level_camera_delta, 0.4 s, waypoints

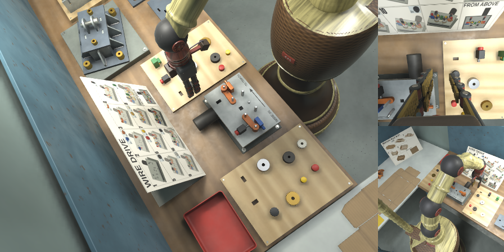R -136 883 434, 1 100 -1, -55 1 84, 38. Camera 1007, -15 94 31, 99 15 0

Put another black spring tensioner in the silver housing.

R407529579501500501500
